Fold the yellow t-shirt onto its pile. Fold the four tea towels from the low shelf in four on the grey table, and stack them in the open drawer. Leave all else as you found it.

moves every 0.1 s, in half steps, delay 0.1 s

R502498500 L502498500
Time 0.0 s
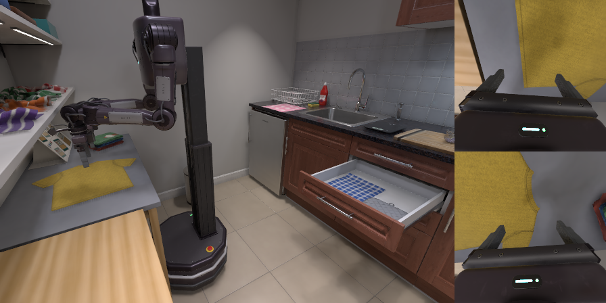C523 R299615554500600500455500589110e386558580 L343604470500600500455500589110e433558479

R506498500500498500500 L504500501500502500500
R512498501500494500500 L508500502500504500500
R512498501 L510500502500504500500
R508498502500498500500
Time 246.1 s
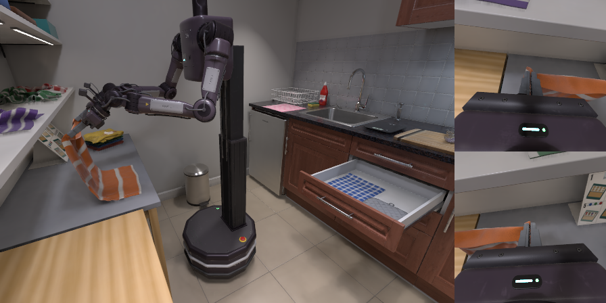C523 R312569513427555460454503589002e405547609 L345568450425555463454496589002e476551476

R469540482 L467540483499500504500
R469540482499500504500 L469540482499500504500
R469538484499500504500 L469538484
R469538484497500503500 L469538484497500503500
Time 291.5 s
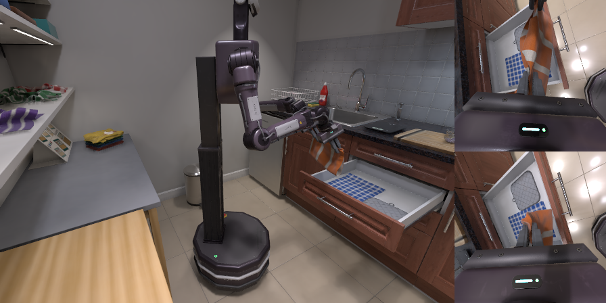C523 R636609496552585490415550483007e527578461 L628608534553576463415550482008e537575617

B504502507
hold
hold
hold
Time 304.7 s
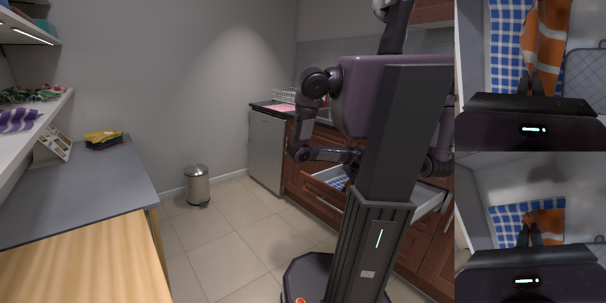C523 R709668536510597523545516412007e694598434 L674667518523593530545516412008e578597473

R487522519498500500500 L487522519
R487522519496500499500 L487524519498500500500
R488522522 L488522522498500500500
R491520520499500498500 L489520520498498500500
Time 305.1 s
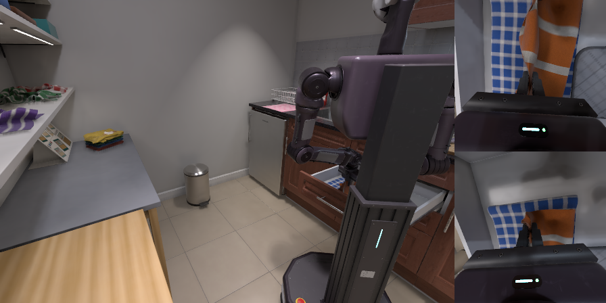C523 R706673540510597521546514412006e695599441 L672673522524593527546514412008e579598473

R490516516 L489518518498498500500
R493512513498500500500 L492514515498500500500
R491512510 L493512511
R494508509 L494508507498500500500
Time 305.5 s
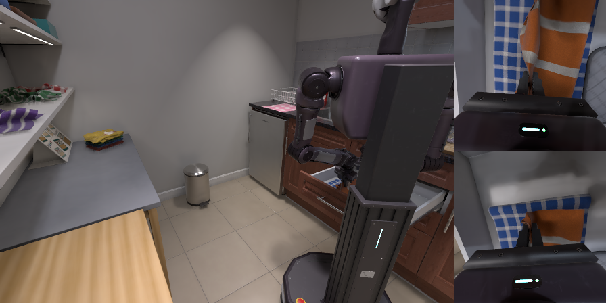C523 R704677545511597520546513412006e695599447 L670677527524594526546513412008e580597473

R495504505 L495504505
hold
R498500500
L498500500
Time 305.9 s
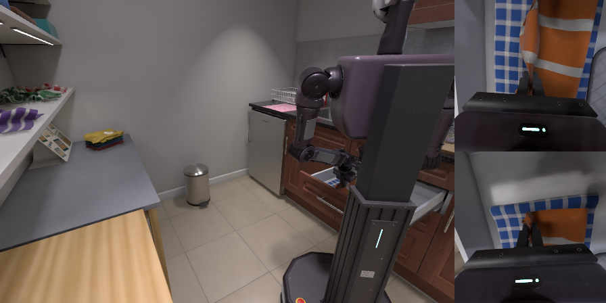C523 R703679546511597520546513412006e695599449 L669679528524594525546512412008e581597473

hold
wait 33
R498500501499500498503 L498500501500500500504
R497500503500500498511 L495502505500500500509
R497500505500500500500 L494502507
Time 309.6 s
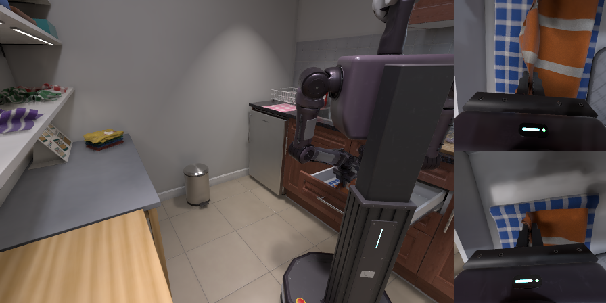C523 R703679546512597519546512412006e695598449 L669679528524594525546512412008e581597473

R494500507500500500519 L495502505500500500518
R494500507 L497500505
R495500505500500500519 L497500505500500500508
R495500505 L497500505
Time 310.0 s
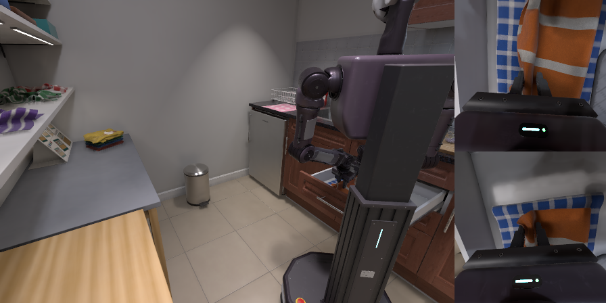C523 R703680548512597520546512412026e695598451 L668680530524594525546512412026e581597474

R494500507 L497500505
R494502509 L494500509
R493502513 L491502512
R491500518 L487502519
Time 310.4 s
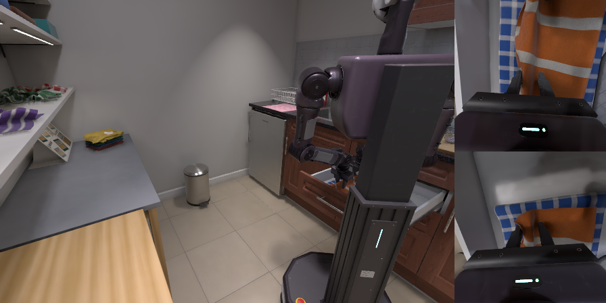C523 R701680550511597519546512412034e694598453 L667680531524594525546512412034e581597475

R488500524 L485502525
R482500529 L484502529
R480500530 L483500533
R482500529 L482500529
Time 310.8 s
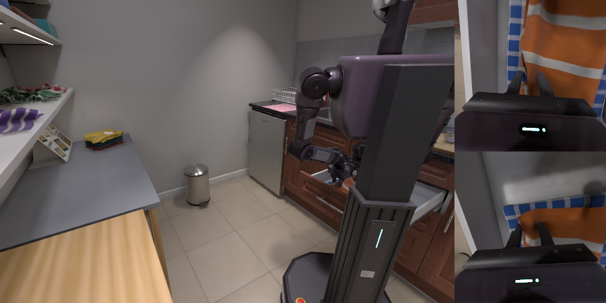C523 R699681555512597519546512412034e693597459 L664681537524594525546512412034e581597476

R488496524 L486498521
R493486513 L491488512
R495476505 L494476507
R498470500 L498468501
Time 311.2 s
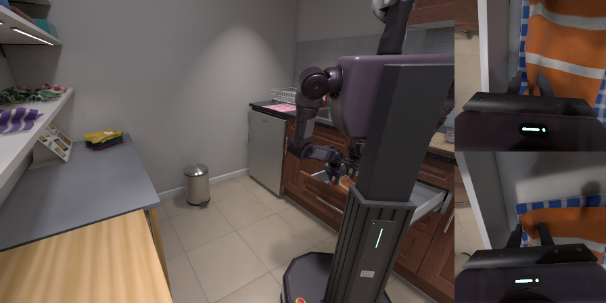C523 R696680560512597519546512412034e692596464 L662680542524594525546511412034e581596478

R500466498 L500468498
R501468494 L501468494
R502470492 L502470492
R505470489 L505472489
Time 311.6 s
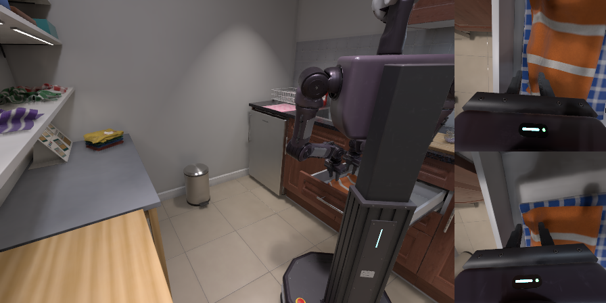C523 R696673560512597520546512412034e693597462 L662673542524594525546512412034e579597477

R506472485 L505472487
R508472484 L506472483
R509472482 L509472480
R509478482 L509478482
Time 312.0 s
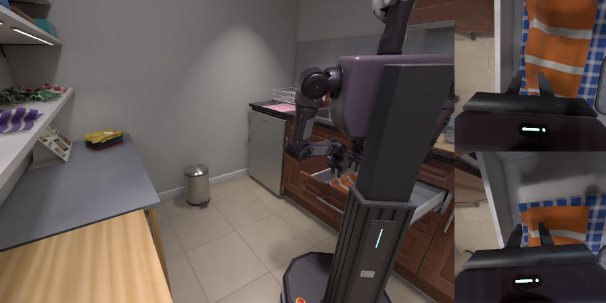C523 R697667558511597520546512412034e694597458 L663667540524594525546512412034e577597475

R508482484 L506482483
R505486487 L505486487
R502490490 L504490491
L501494494
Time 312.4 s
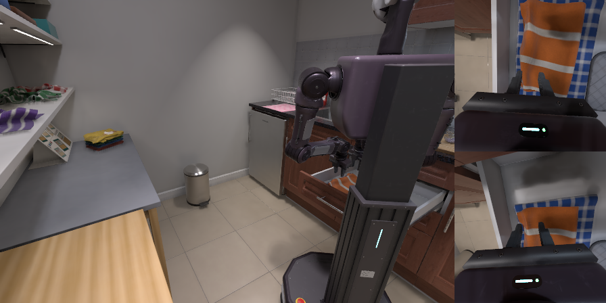C523 R699663554511597520546512412034e695598454 L665663536524594525546512412034e577597473

hold
hold
hold
R497510503502500500494 L497512503502500500494
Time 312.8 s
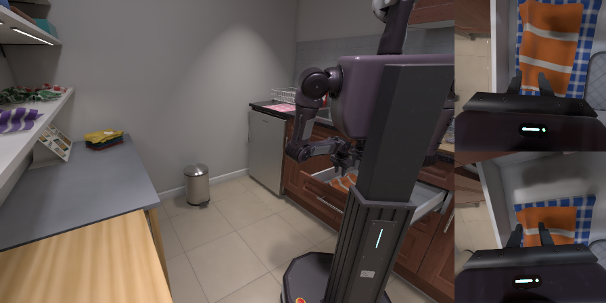C523 R699663554512597520546512412034e695598453 L665662536524594525546512412034e577597473

R494522509504500501486 L496524509504500501486
R493528513503500503500 L492528515506500501500
R494530515503500503478 L492532515505500503478
R492532515506500501500 L492534515503500503500
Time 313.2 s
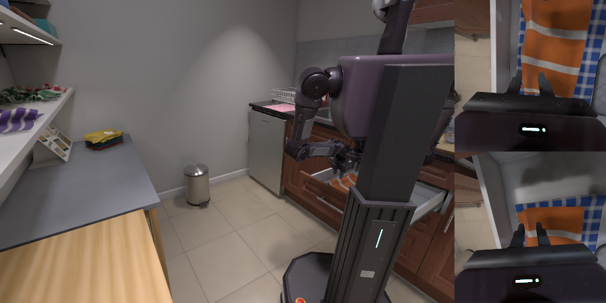C523 R699668556510597521545515412017e694598455 L664668538523593528546515412027e577597475

R493530513 L495530513504500501500
R496526507502500500500e502498515 L496526507
R497522503 L497522503
R500520500 L498520500
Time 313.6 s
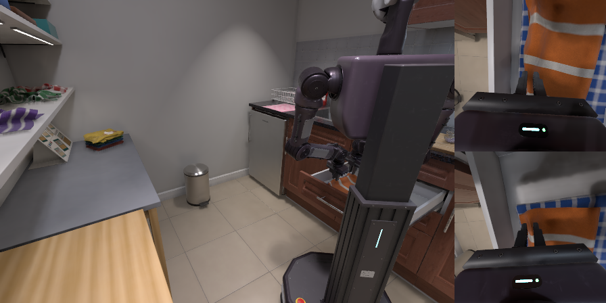C523 R697675559509597524545517412012e692598458 L663675541521593529546517413012e578596478

R498520500 L498520500
R498520500 L498520500
R498518500 L498520500
R498516501 L498518500
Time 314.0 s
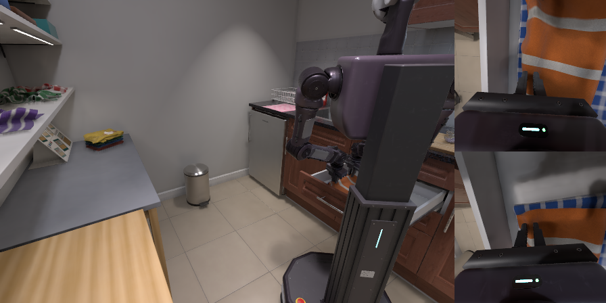C523 R697680559509597524545517412012e692597460 L663679541522593529546517413012e579596479

R498512500 L498512500
R499506498 L500506500
L498502500
hold
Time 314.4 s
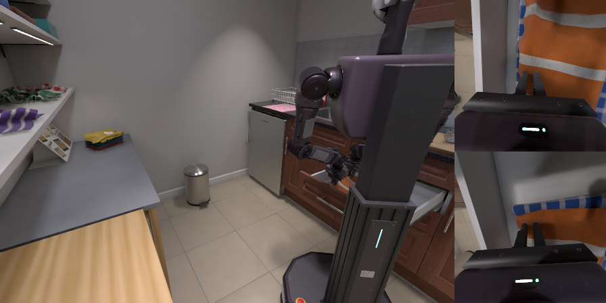C523 R697682559509597524545517412012e692597461 L663682541522593529546517413012e581596479

hold
hold
R501488496 L501486496
R502472492 L501470494
R502458490498500500500 L502456492498500500500
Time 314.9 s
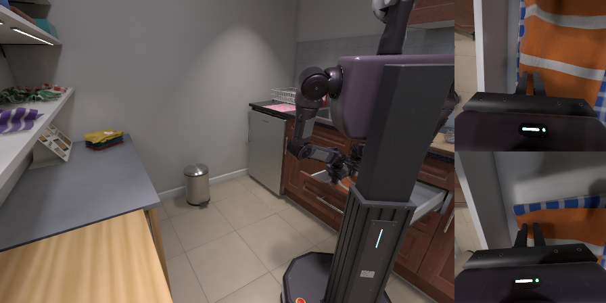C523 R697680559509597524545517412012e692597461 L663680541522593529546517413012e580596479

R502448490 L502448490
R505444489499500498500 L502446490498500500500
R504446491497500497500 L502448490497500497500
R502454492 L504454491
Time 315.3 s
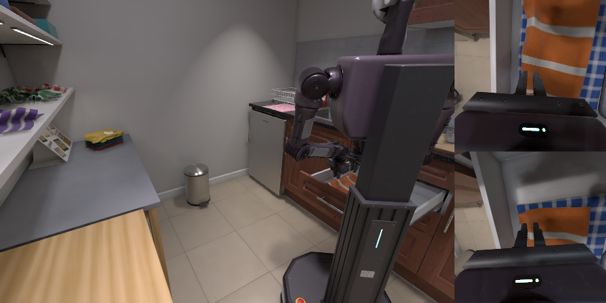C523 R698669557510597522545515412012e693598456 L664669539522593528546515412012e577597477

R501464494498500500500 L503464495
R501480494 L501480496
hold
hold
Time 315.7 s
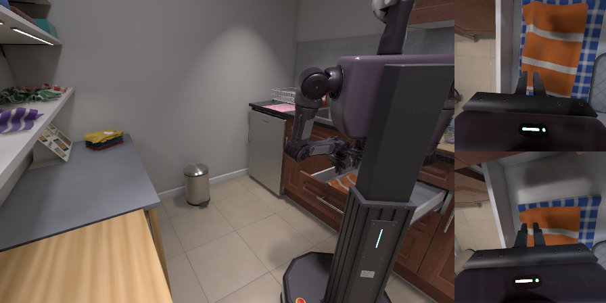C523 R699663556511597521545514412012e695598455 L664663538523593527546514412012e577597475

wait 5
R498496500 L500496498
R498488500e503488505 L500488498e506488501
R500474500e503474505 L500476500e506474501
R500464498e499462504 L498464500e504464501
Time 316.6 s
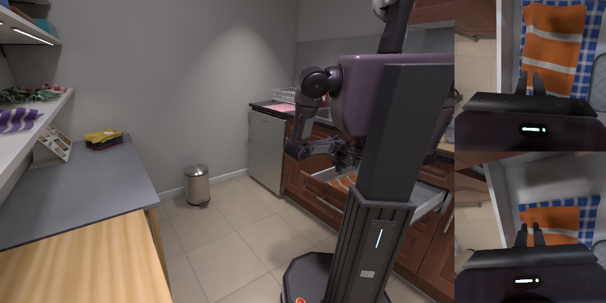C523 R699661556511597521545514412012e695597455 L665661538523594527546514412012e577596475

R499456498e499460504 L499454498e504460501
R499446498e501458502 L499448498e502460499
R499450498e501458504 L499452498e504460501
R499456498e499458504 L499456498e504460501
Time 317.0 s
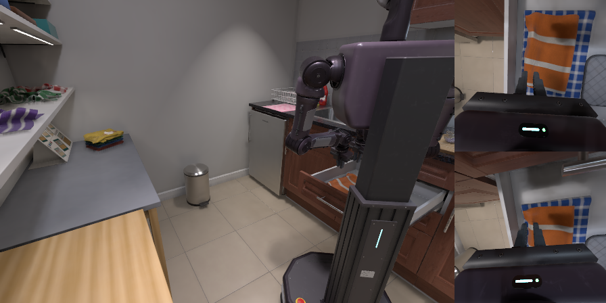C523 R699650556511597521545514412012e695589455 L665650538523593527546514412012e577588475

R499458498e499460504 L498458500e504460501
R498460500e499460504 L498462500e503460503
R498462500e499460506 L498462500e503460503
R499460498e499460504 L498460500e504460501
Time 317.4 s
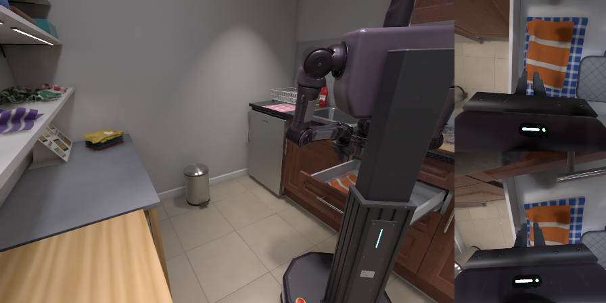C523 R699642556511597521545514412012e695580454 L665642538523594527546514412012e577579475

R499458498e499460504 L499458498e504460501
R500458498e501460504 L500458498e504460501
R500460498e501460504 L499460498e503460503
R500460498e499460504 L499460498e503460503
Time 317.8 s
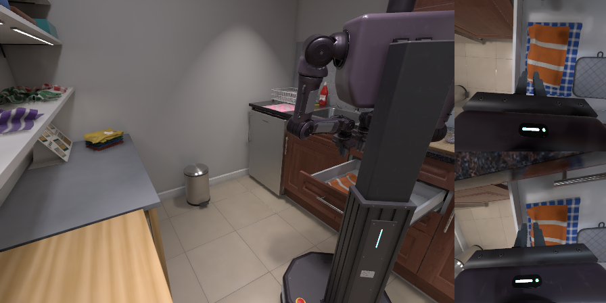C523 R699632556511597521545514412012e695571454 L665632538523593527546514412012e577570474

R498460500e499460506 L499460498e504460501
R496460499e499460506 L498460500e506460501
R499462498e499460504 L498462500e505460503
R499468498e499460506 L499468498e505460503
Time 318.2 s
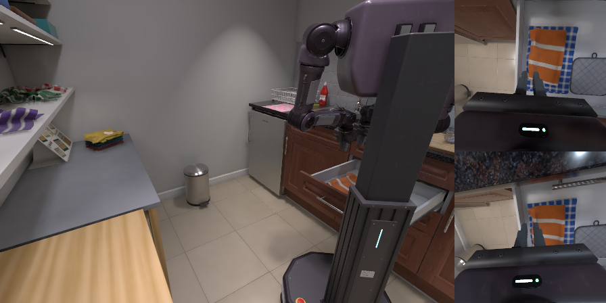C523 R699624556511597521545514412012e695562455 L665624538523594527546514412012e577561475

R499478498e499468506 L499480498e505468503
Le505486503
hold
hold
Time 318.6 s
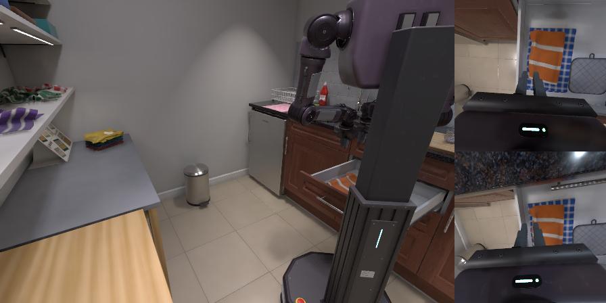C523 R699621556511597521545514412012e695555455 L665621538523594527546514412012e577554475

hold
L499496498
B500500501
B501506508
B502516521
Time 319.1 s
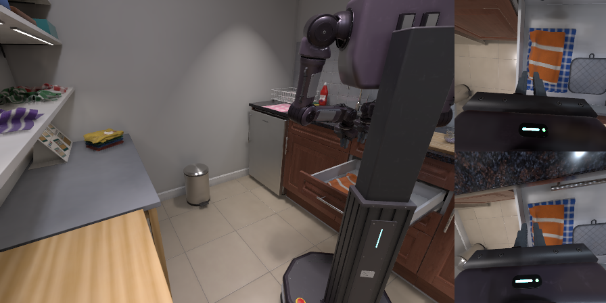C523 R699620556511597521546514412012e695555455 L665620538523593527546514412012e577555475

B503528535
B504538547
B504547557
R494496499 B504553565
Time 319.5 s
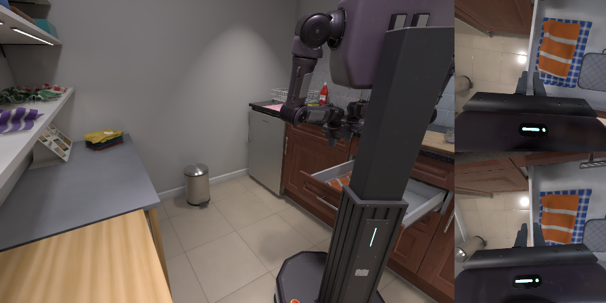C523 R676621565508597522554514417012e682555464 L644620543520594529554514417012e562555471

B504557570
L503496495500500500500 B504557571
B503555569
L503498497 B503551564
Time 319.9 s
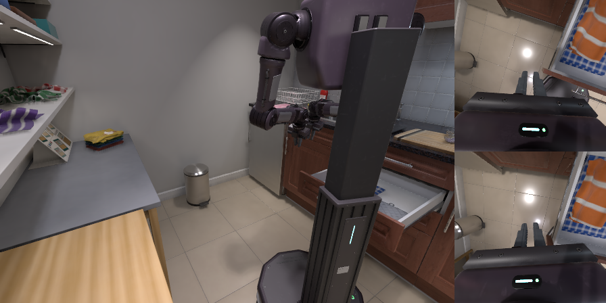C523 R622620575504597523570514430012e650555477 L595620547514594532571514431012e531555460

B503545556
B503537546
B503527534
B502516520
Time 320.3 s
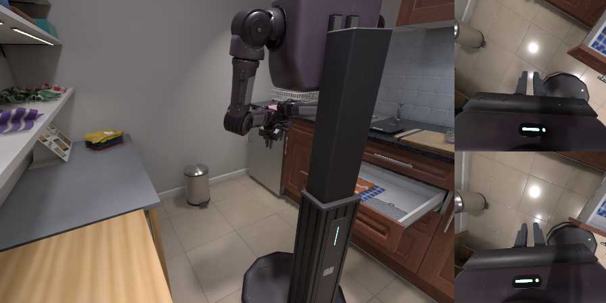C523 R576620574500597524582514444012e622555483 L555620542508594535582513444012e508555445

B501505507
B502499504
B504497509
B507496517
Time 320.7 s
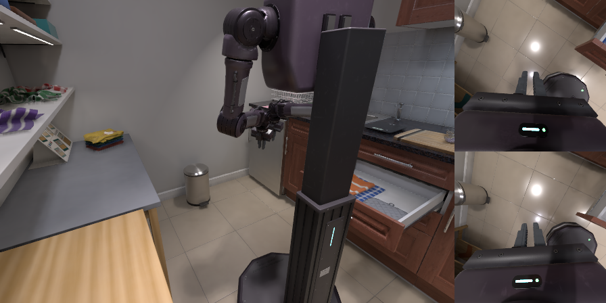C523 R568620573499597524584514447012e616555484 L548620540506594535584514448012e504555442

B510496524
B512496530
B515495536
B517493541
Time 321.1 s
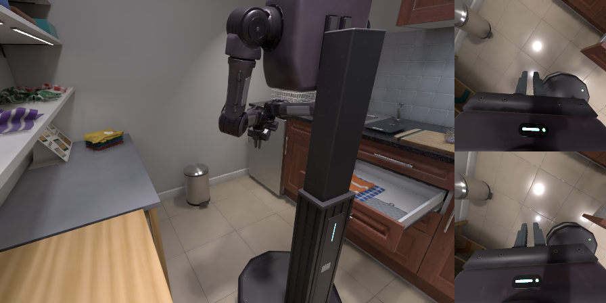C523 R558620577497597523587514453012e612555492 L540620543504594535588514454012e504555441

B519492547
B521491552
B523491557
B524491561
